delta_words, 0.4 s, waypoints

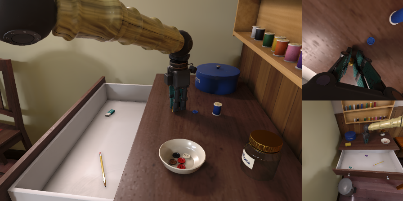R 100 375 711, 4 100 1, 32 0 -95, 16. Camera 1260, 0 45 89, 100 0 0

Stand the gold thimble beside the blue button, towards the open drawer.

R down 2 open 18
